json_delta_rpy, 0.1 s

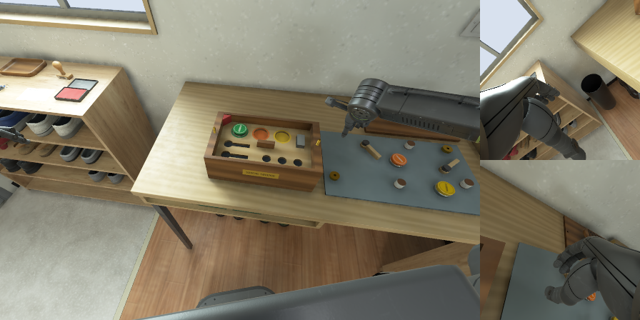R 534 -409 1005, -4 2 -100, 70 -71 -4, 30, tips 13 18 104, 20 60 105, 5 59 105, -8 34 56, -18 33 50. L 500 479 1091, 0 0 -100, -97 26 0, 81, tips 13 10 103, 18 -89 104, 3 -90 105, -11 -90 102, -24 -88 86. Base. Head -9 54. Camera 125 -10 1494, 57 -9 -81, -15 -99 0

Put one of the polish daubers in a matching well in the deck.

{"right": {"position": {"x": -1.7, "y": -20.0, "z": -10.9}, "rotation": {"roll": 0.5, "pitch": 0.1, "yaw": -4.2}, "grip": 0.29, "thumb": {"thumb_x": 0.0, "thumb_y": 1.6, "thumb_z": -0.8}, "middle": {"middle_x": 0.0, "middle_y": -1.1, "middle_z": -1.2}, "ring": {"ring_x": 0.0, "ring_y": -0.1, "ring_z": -1.6}}}
